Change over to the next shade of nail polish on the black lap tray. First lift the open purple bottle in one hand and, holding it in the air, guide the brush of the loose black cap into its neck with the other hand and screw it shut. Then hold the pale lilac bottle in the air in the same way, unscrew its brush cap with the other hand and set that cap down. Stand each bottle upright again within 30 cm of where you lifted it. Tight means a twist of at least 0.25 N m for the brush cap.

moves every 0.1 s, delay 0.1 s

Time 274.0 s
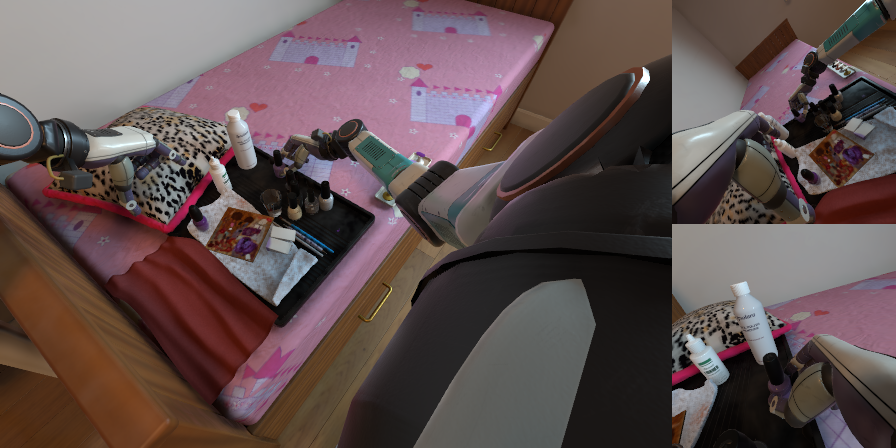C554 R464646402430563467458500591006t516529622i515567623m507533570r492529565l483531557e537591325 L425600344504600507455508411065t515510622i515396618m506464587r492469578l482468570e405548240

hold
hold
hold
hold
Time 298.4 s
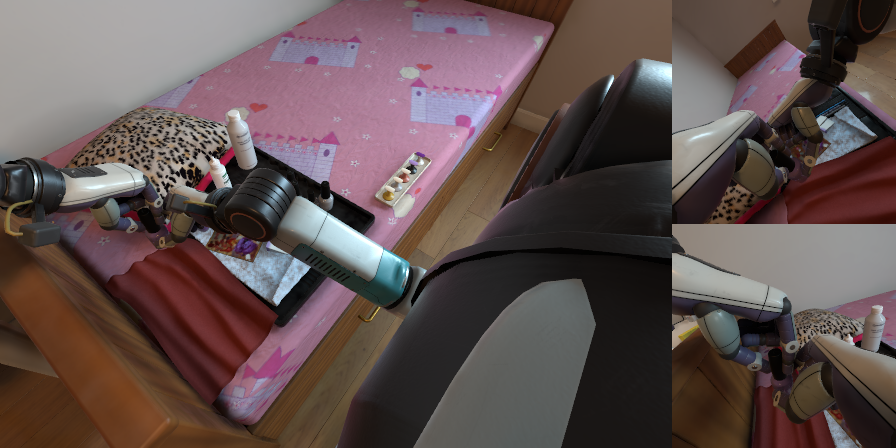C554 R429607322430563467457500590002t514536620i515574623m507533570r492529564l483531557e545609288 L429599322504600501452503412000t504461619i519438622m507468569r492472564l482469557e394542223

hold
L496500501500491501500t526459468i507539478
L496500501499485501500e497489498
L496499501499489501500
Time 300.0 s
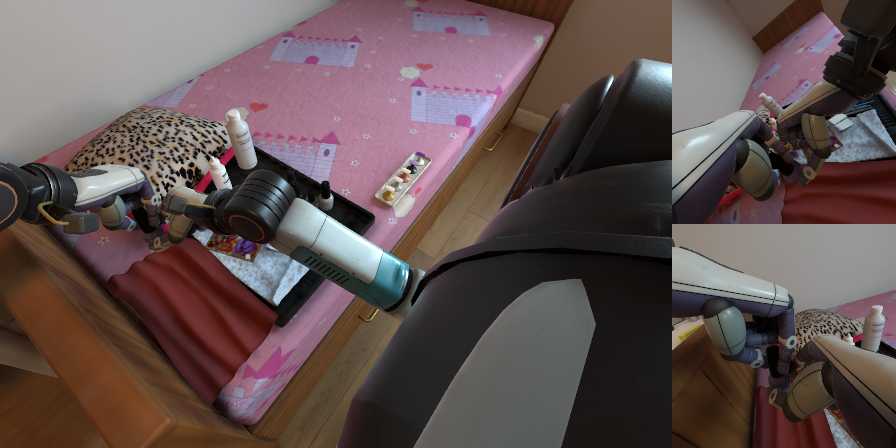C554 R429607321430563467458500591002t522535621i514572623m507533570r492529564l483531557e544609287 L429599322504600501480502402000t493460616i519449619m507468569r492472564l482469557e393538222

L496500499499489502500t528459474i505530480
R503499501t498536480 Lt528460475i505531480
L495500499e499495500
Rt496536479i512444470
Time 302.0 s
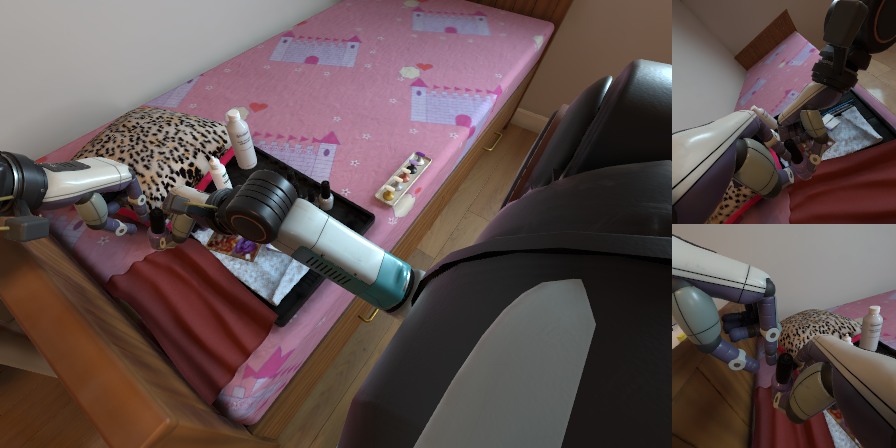C554 R429607322429563468458500591003t513534621i515571623m507533570r492529564l483531557e545609287 L427593320502600501457502410003t514469622i516437622m507466579r491470573l482469565e392536220

L505488502500518501500i499493500m499499506r500499502l500499502
L506491503500518501500i500498500l500499504
L507493503500518501500i500501500l500499502
L507493503500519501500i500502500l500499502
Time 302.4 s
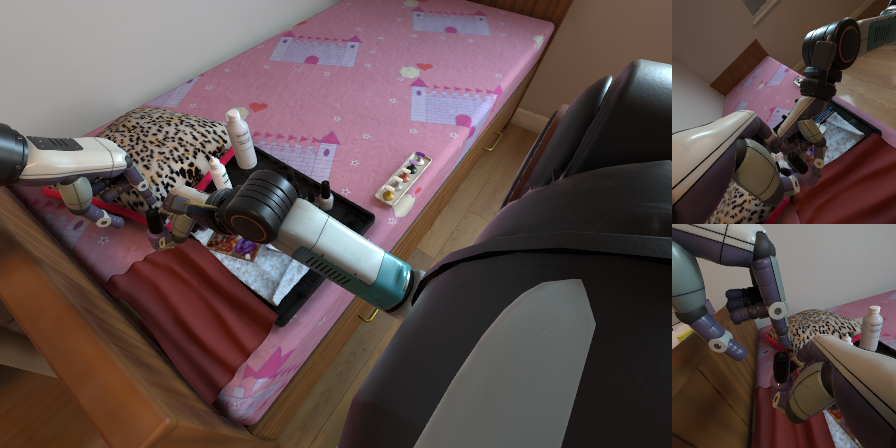C554 R429607322429563468458500591003t514534621i515571623m507533570r492529564l483531557e545609286 L429587321502600501434502425017t515477622i515425623m506464586r491469578l482468568e394536224

L506493503499519501500i500502500l500500502e509497519
L506493503499518501500
L505494502500512501500l500500501
Rt508536479i512444470
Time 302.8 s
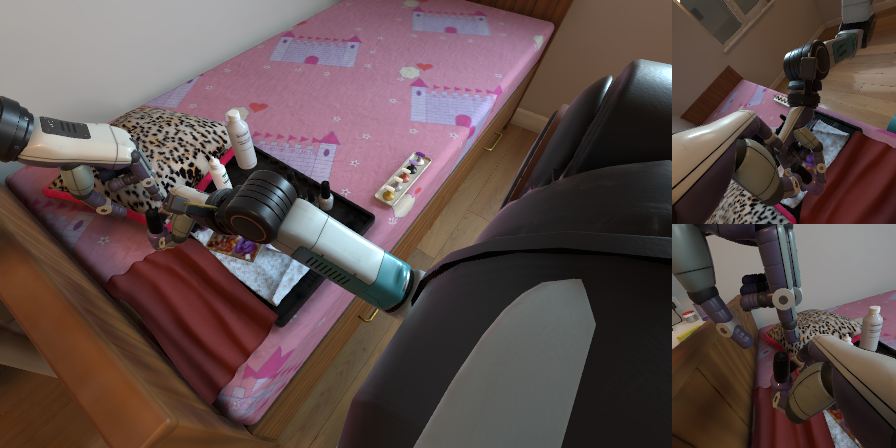C554 R429607322429563468458500591003t514534621i515571623m507533570r492529564l483531557e545609286 L431585322500600500415500447016t515477622i515428623m506464587r491468579l482468570e398536232

L500499500500501500500
hold
L500500500
L500500500
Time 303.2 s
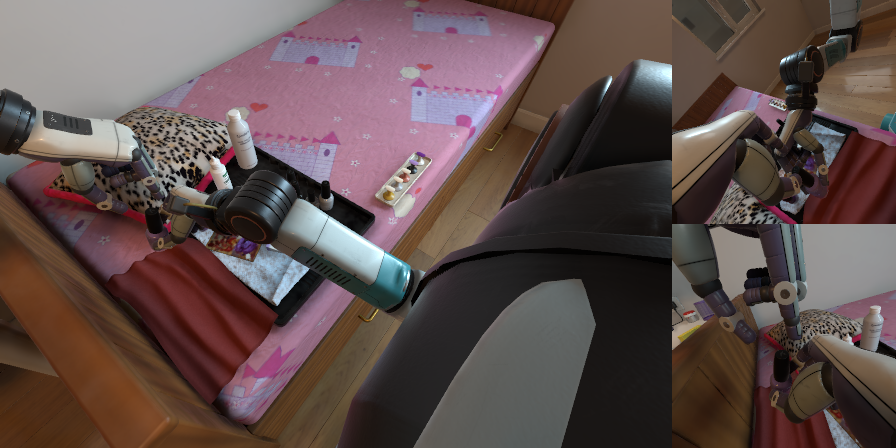C554 R429607322429563468458500591003t517534622i515571623m507533570r492529564l483531557e545609286 L432584322500600500413500451016t515477622i515428623m506464587r491468579l482468570e399536233

L500502501500502500500
Rt503537479 L499506502500504500500
L497508502500506500500
L496508502500506500500
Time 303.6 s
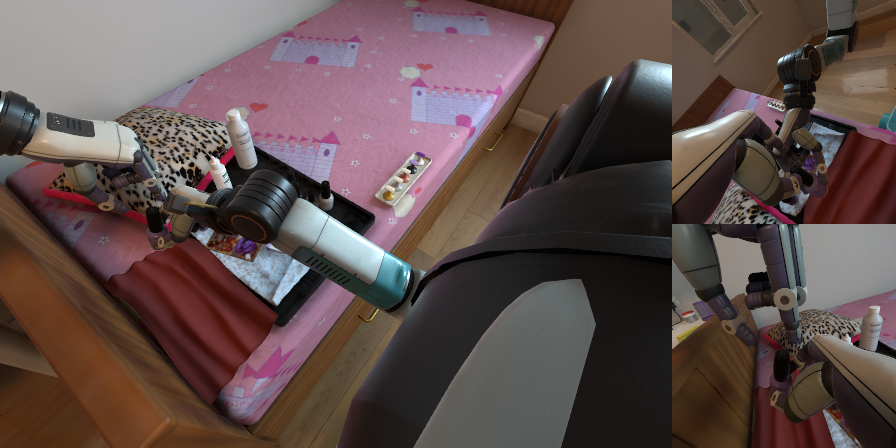C554 R429607322429563468458500591003t517534622i515571623m507533570r492529564l483531557e545609286 L432586323500600500411500454016t515477622i515428623m506464587r491468579l482468570e399537235

R500499499 L497509502500506500500
L498509501500506500500
L498509501500505501500
L498509501
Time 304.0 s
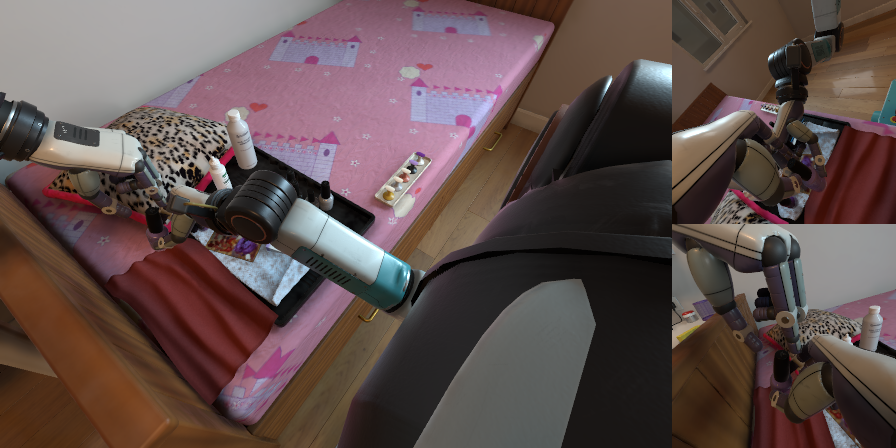C554 R429607322429563468458500591003t516534622i515571623m507533570r492529564l483531557e545609286 L430590324501600500407501462016t515477622i515428623m506464587r491468579l482468570e402540238

L499509500
L498509498
L496506497
L493502496
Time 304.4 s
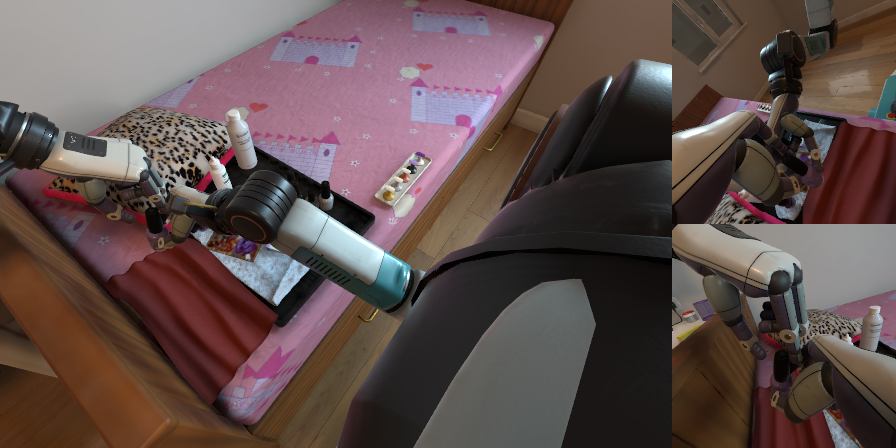C554 R429607322429563468458500591003t516534622i515571623m507533570r492529564l483531557e545609286 L429594324500600500407500464016t515477622i515428623m506464587r491468579l482468570e403542238

L492500495500501500500
L493500495500502500500
L497502497500507500500
L501503499500513500500i500501499e507498512
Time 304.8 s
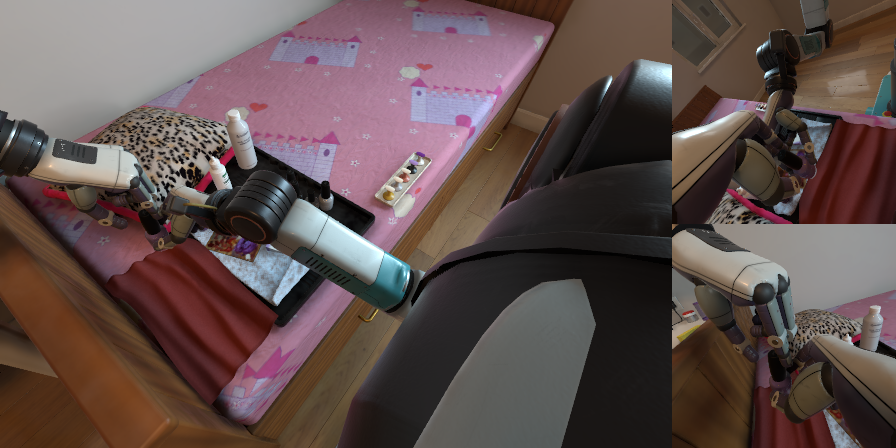C554 R429607322429563468458500591003t516534622i515571623m507533570r492529564l483531557e545609286 L426594322500600500406500466017t515477622i515427623m506464587r491468579l482468570e402543237

L504504501500516500500
L503504502500517500500i500502499
L503505501500517500500
L503507501500517500500
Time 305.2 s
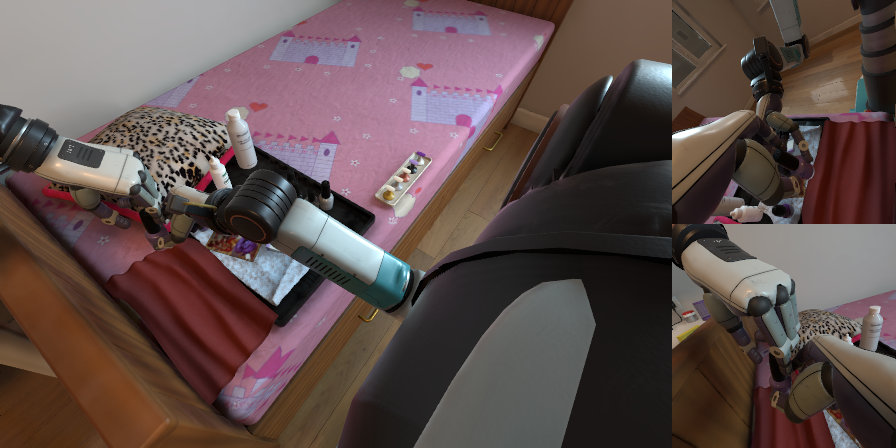C554 R429607322429563468458500591003t516534622i515571623m507533570r492529564l483531557e545609286 L427596322500600500401500488016t515477622i515427622m506464587r491468579l482468570e406542243

L502506500500512500500
hold
L500499499500501501500i500499501
L500499500
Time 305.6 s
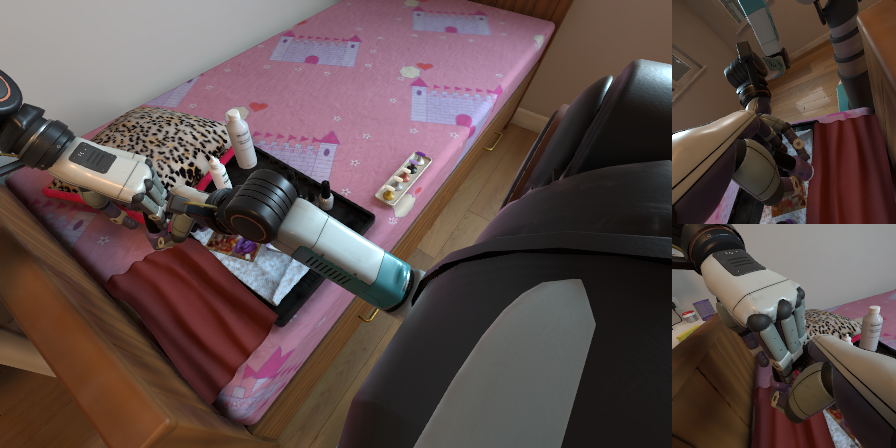C554 R429607322429563468458500591003t516534622i515571623m507533570r492529564l483531557e545609286 L428598322501600500400501505016t515477622i515429622m506464587r491468579l482468570e411543248

Rt503536479
L501500501
L501500503
L501499504
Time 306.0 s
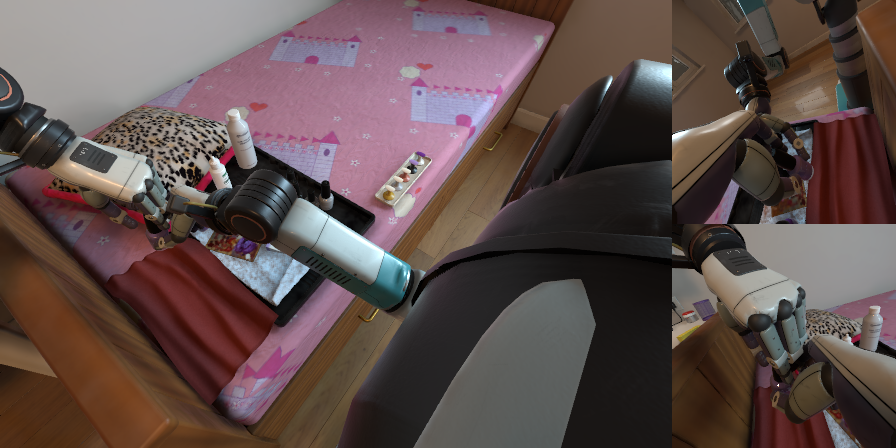C554 R429607322429563468458500591003t514534622i515571623m507533570r492529564l483531557e545609286 L428598322500600500400500506016t515477622i515428623m506464586r491468579l482468570e411543249

L501499504
hold
L501500501i500501499
Rt507536479
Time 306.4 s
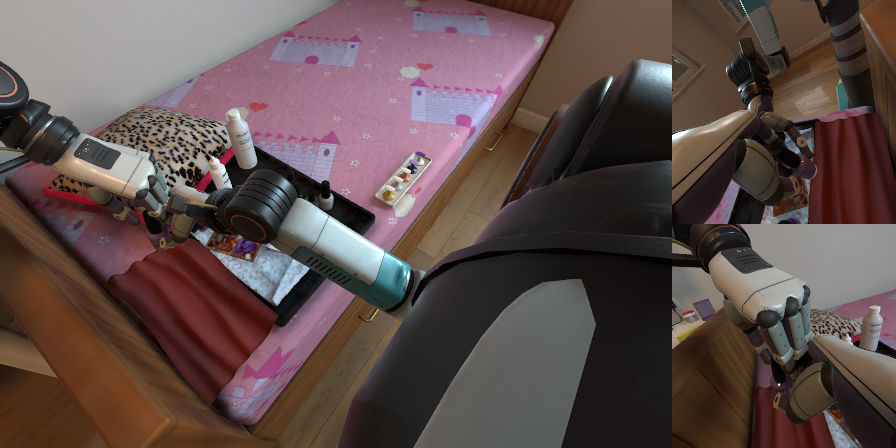C554 R429607322429563468458500591003t513534621i515571623m507533570r492529564l483531557e545609286 L428598324500600500400500506017t515477622i515427623m506464586r491468579l482468570e413543250

hold
Li500499500
L500499498
L501499497
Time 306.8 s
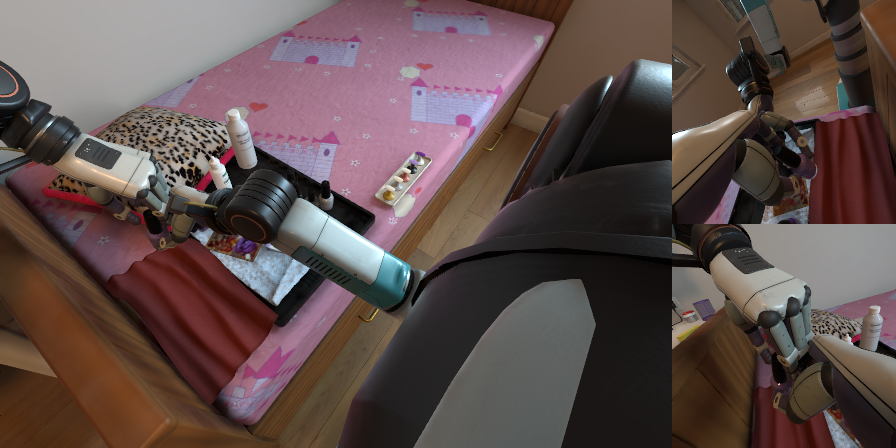C554 R429607322429563468458500591003t513534621i515571623m507533570r492529564l483531557e545609286 L428598324500600500400500506016t515477622i515429622m506464587r491468579l482468570e413543251

hold
hold
Rt508536479
hold
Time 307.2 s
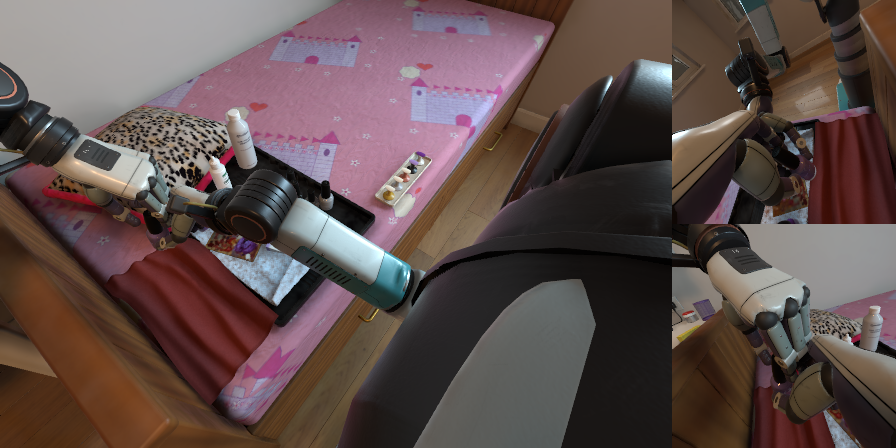C554 R429607322429563468458500591003t513534621i515571623m507533570r492529564l483531557e545609286 L428598323500600500400500505016t515477622i515428623m506464587r491468579l482468570e412543250

Lt500496499
L500500499500499500500t500494499i500502500
hold
L500499500500498500500t500496500
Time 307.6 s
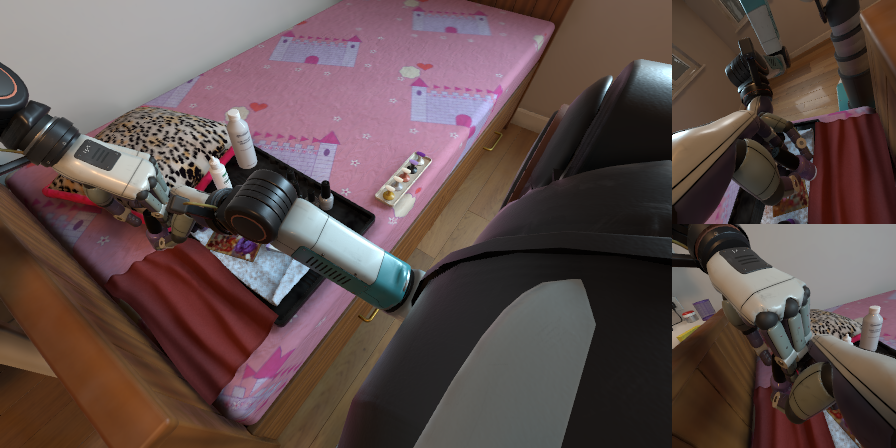C554 R429607322429563468458500591003t514534622i515571623m507533570r492529564l483531557e545609286 L428598323500600500400500505013t515474622i515428623m506464587r491468579l482468570e412543249

Lt500497500i500502500
L501499499500499500500t500497500
L500500499500498500500t500497500
L499500500500498500500t500497500i500502500
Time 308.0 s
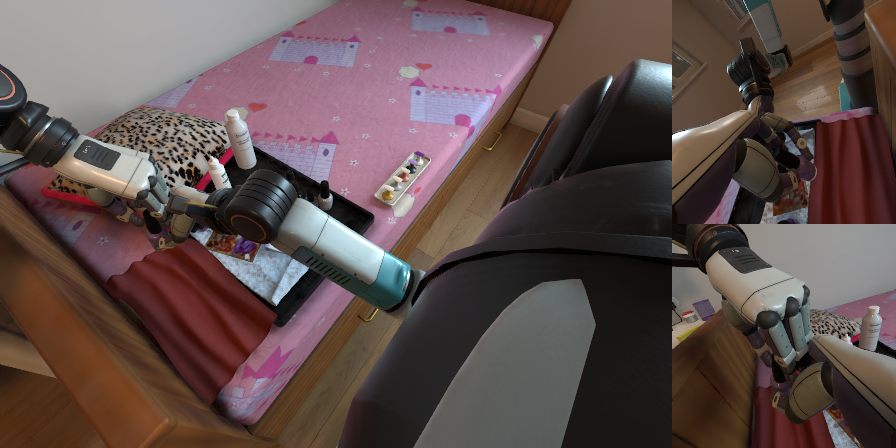C554 R429607322429563468458500591003t514534622i515571623m507533570r492529564l483531557e545609287 L428598323500600500400500503008t515470622i516431623m506464586r491468579l482468570e411543249

L499499500500498500500t499497500i499502500
Lt499497500
L500500499500499500500t500497500
L501500499500498500500t500499500i500498500
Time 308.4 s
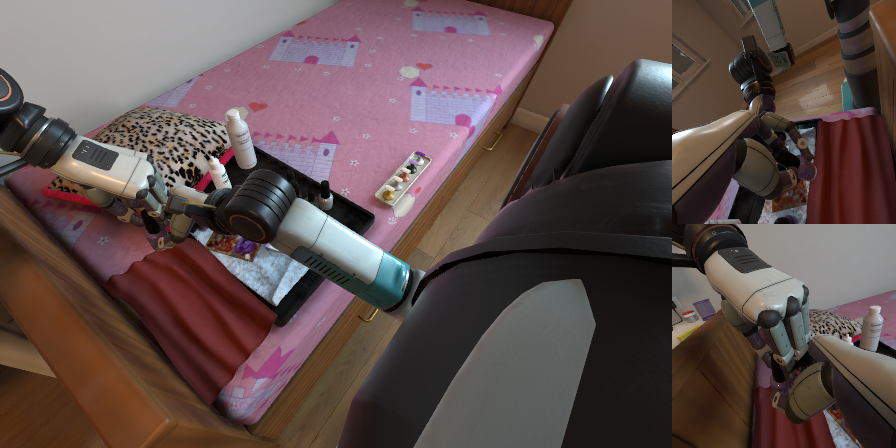C554 R429607322429563468458500591003t515534622i515571623m507533570r492529564l483531557e544609287 L428598323500600500400500500004t515467622i515432623m506464586r491468579l482468570e411543248

R502499500 L501500500500497500500t501492497i501510498m500500499r500501498
R501499500 L501500500500493500500t503480491i504523494m501501496r500501496l501501497e494498493
L500499500500488500500t504470484i506535488m501502496
L499499500500486500500t505470484m501502496r500501496l502501496
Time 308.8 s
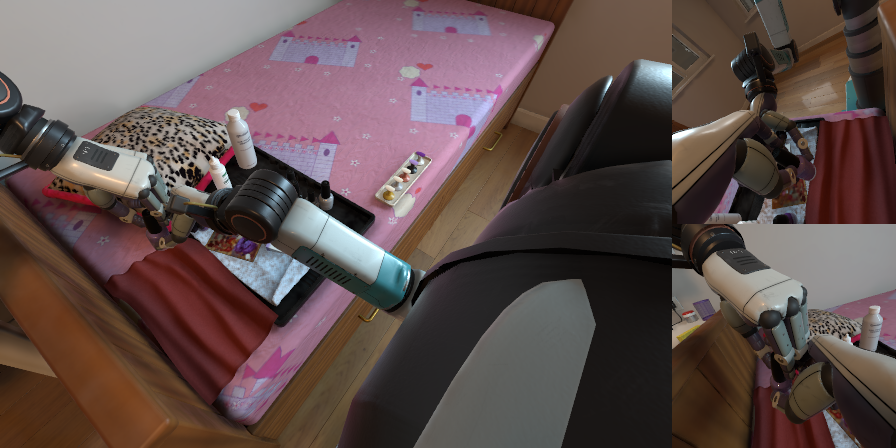C554 R429607322429563468458500591003t514534622i515571623m507533570r492529564l483531557e545609286 L428599323500600500400500494001t515465621i515434622m506464585r491469578l482468569e409543246

L499500500500486500500m500502496r500501496l502500496
L499499500500487500500t507470484i505531488m500502496r500501496l502500496
L499499500501487500500m500501496r500501496l501501496
L499500500501486500500m500501496r500501496l501501496
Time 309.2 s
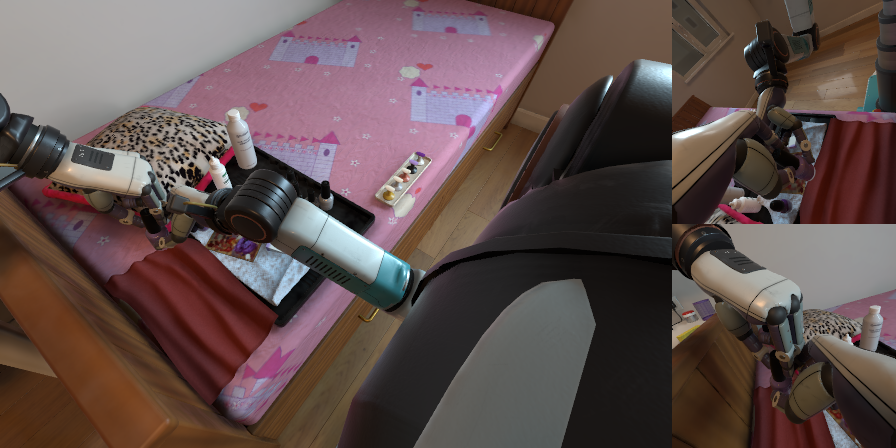C554 R429607322429563468458500591003t515534621i515571623m507533570r492529564l483531557e545609287 L428598323500600499404499473000t512465621i516435623m507467580r491470573l484469564e405544241

L499500500500486500500m500501496r500501496l500501496
L498499501500486500500t511469483m500501496r500501496e492497489
L498499501500486500500m500501496r500501496
L498499501500486500500t513469483m500500496r500500496l500499499
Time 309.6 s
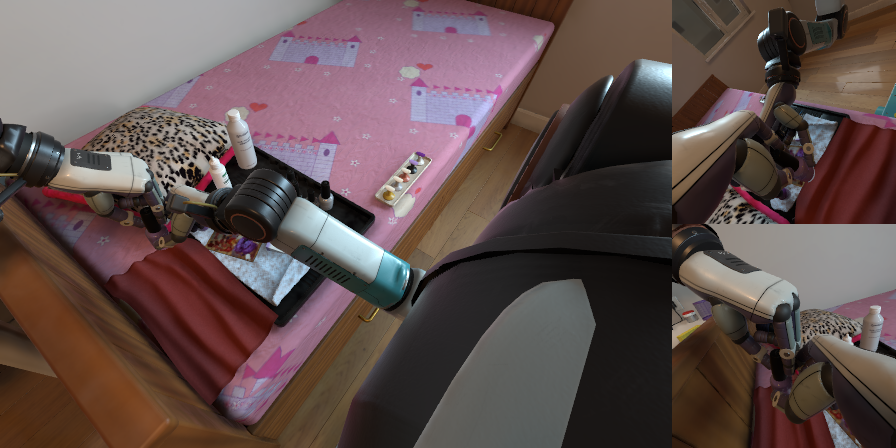C554 R429607322430563467458500591002t515535621i514572623m507533570r492529564l483531557e545609287 L428598323500600500411500454000t510465621i516436622m507468576r492471569l484470559e401544235

L498499501501488500500
L498500500501493500500t514469483m500500497r500500496l500499499
L499500500500497500500
hold
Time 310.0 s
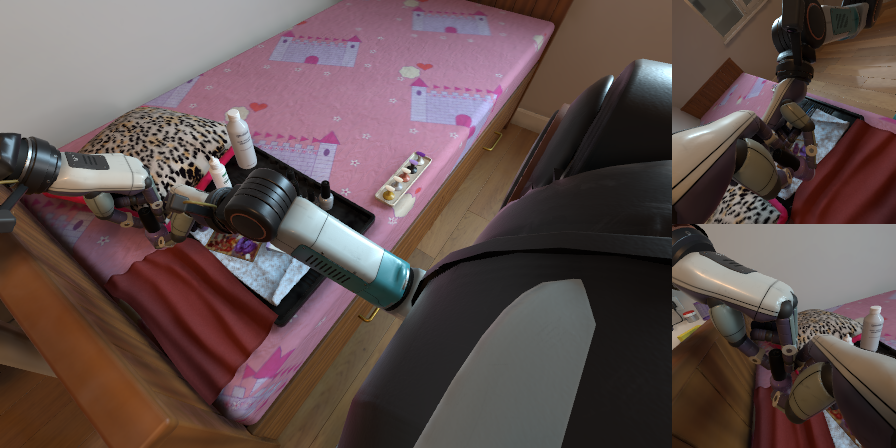C554 R429606322430563467458500591002t514535621i514572623m507533570r492529564l483531557e545609287 L428598323500600500420500441000t510464621i517436622m507468572r492471566l483469557e399543232

hold
L499499500500493501500t515469483i504529489m500499499r500499498
L499499500500487500500
L498499500500491500500
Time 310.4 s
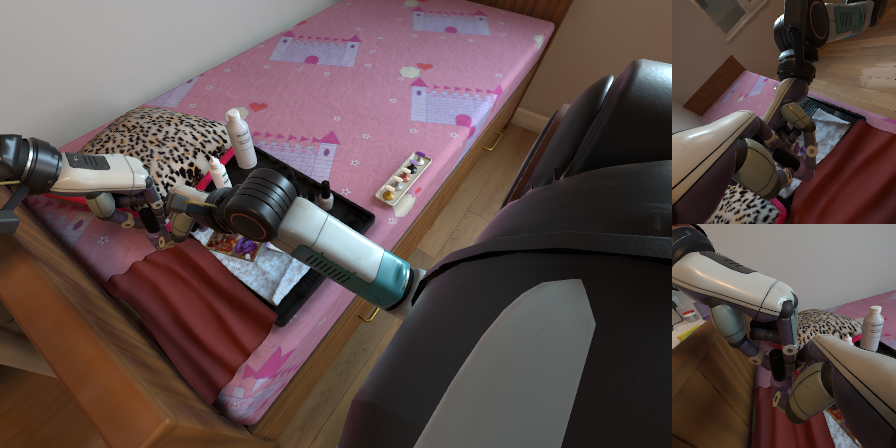C554 R429607322430563467458500591002t514535621i514572623m507533570r492529564l483531557e545609287 L428598323500600500422500437000t510464621i517436622m507468570r492472565l483469557e398543231

Lt516469482
hold
hold
Rt508535480 L499499500500492500500t517470482i503530488e497493496
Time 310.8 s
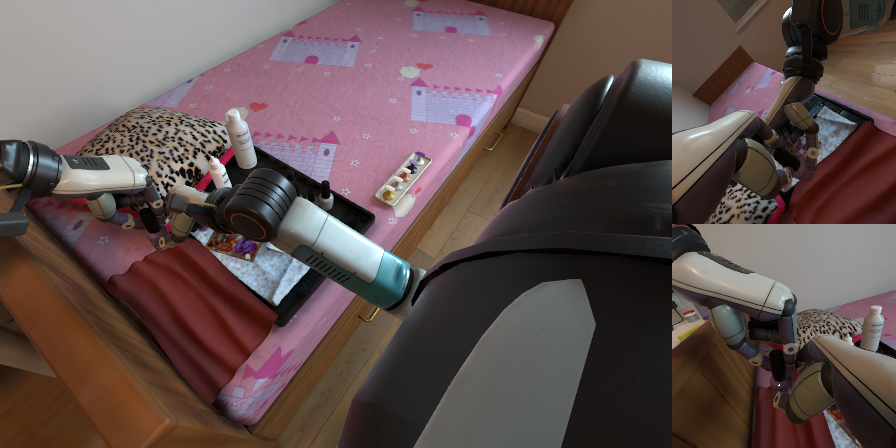C554 R429607322430563467458500591002t513535621i515572623m507533570r492529564l483531557e545609287 L428598323500600500427500431000t510464621i518436623m507467570r492471564l483469556e398543229

L499499501500487500500
L499499500501491501500
Rt510537478 L501500499500496500500t512471484i505528489
Rt511541476 Lt498482491i504522490
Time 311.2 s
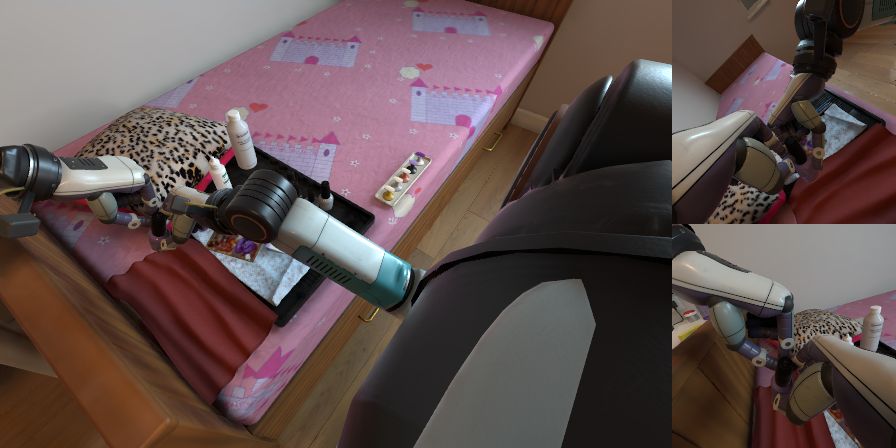C554 R430607322430563467458500591004t512532622i515569623m507533570r492529564l483531557e545609287 L427599324500600500436500423000t522453616i517446620m507467570r492471564l483469556e396541228

Lt496487494i503517493
R500499501t510538479i511450475 L501499499t492512506i498489502m499496517r499498514l499499514
R505499503t508532485i509456482 L497495498i499493501
R511500505t506528488i508460485 L494489496i499497501
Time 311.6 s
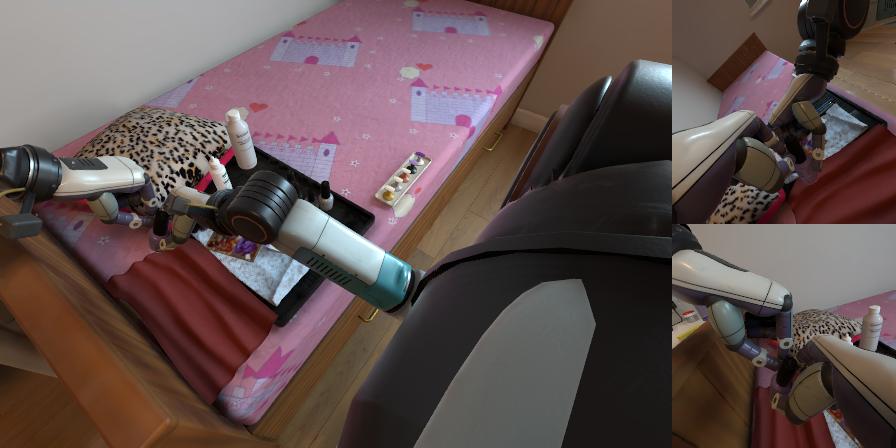C554 R430607322429563468458500591004t515531622i515569622m507533570r492529564l483531557e545609286 L427598324500600500437500422000t520454617i517444621m507467573r492471567l483469559e396540227

R515501510500500499500t502525489i507464487 L494479496i499495501
R516502515500500498500t499524490i506468489 L495473498
R510501511i505472491 L498481500t500501500i500499500
Rt499525491i505474492 Li500504499
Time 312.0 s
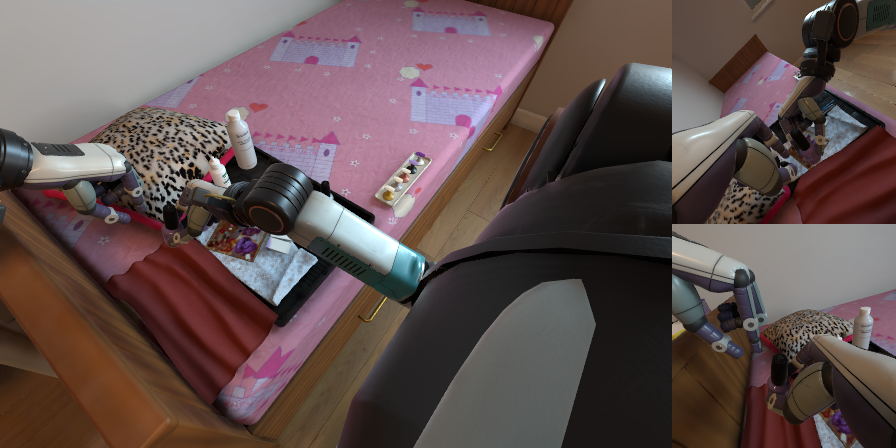C554 R435608326430564468458500591006t519528623i515566623m507533570r492529564l483531557e550608289 L424590322500600500437500422000t515464622i516437622m506463587r491469578l482468570e395537226

R500500500t500524491i504474492 Li500503500
Ri503474492 Li500499500
Rt504523492
Rt505523492i504476493 Li500501500
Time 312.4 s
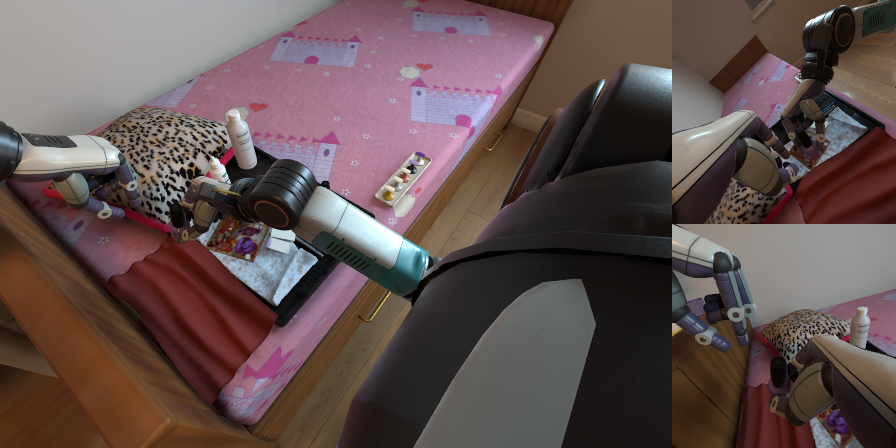C554 R436608327430564468458501591006t514528623i515566623m507533570r492529564l483531557e551607290 L424589323500600500437500422000t515464622i516439622m506463587r491469578l482468570e395536226

Li500504499
Li501505499
Rt502524491
Li500501500
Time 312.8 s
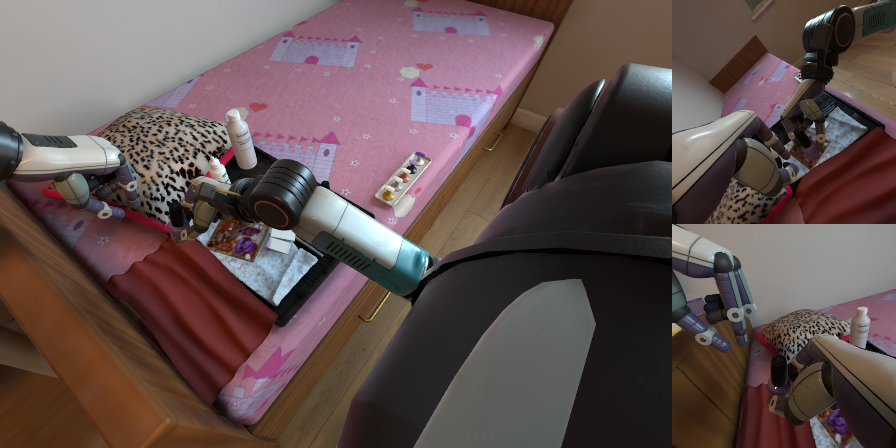C554 R436608327430564468458501591007t516528623i515566623m507533570r492529564l483531557e551607290 L424589323500600500437500422000t515464622i516441622m506463587r491469578l482468570e395536226

Li500501500
Rt502523492 Li500501500
Li500503499
Li501504499
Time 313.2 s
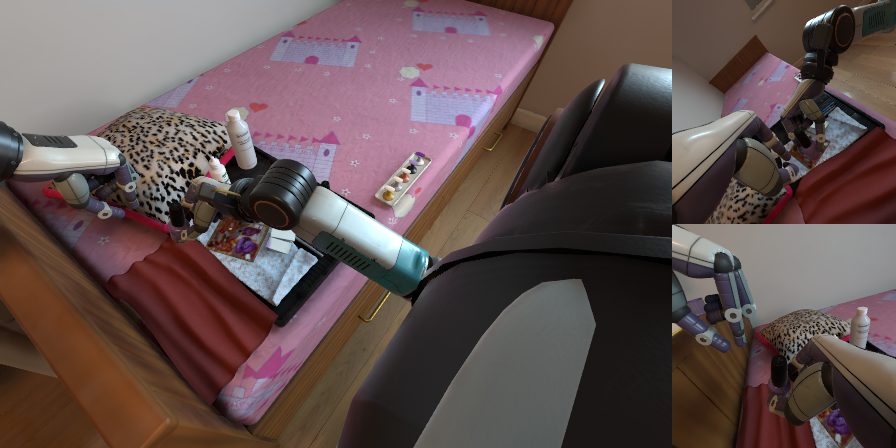C554 R436608327430564468458500591006t516528623i515566623m507533570r492529564l483531557e551607290 L424589323500600500437500422000t515464622i516443621m506463587r491469578l482468570e395536226

hold
Li500501500
Li500501500
Lt501496499
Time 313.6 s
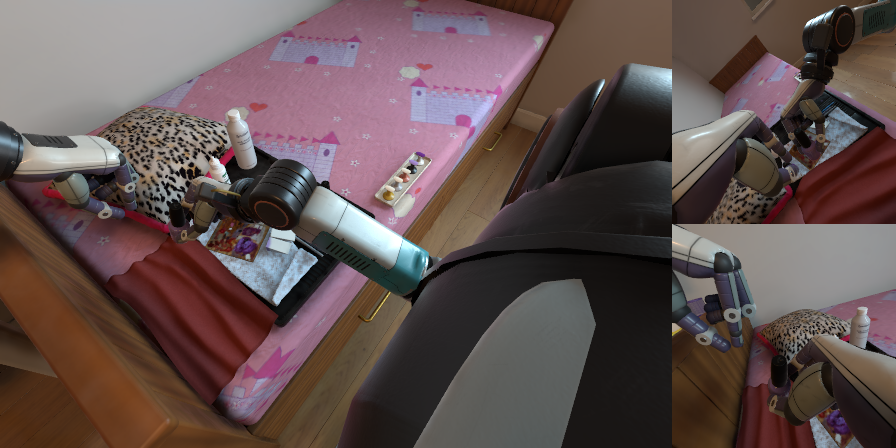C554 R436608327430564468458501591007t516528623i515566623m507533570r492529564l483531557e551607290 L424589323500600500437500422000t515464622i517446620m506463587r491469578l482468570e395536226

Lt500499500i500496501m500499502
Lt500513503i500483503m499492512
L500499500t499532503i502464502m499470531
Lt500540501i505458498m500449534
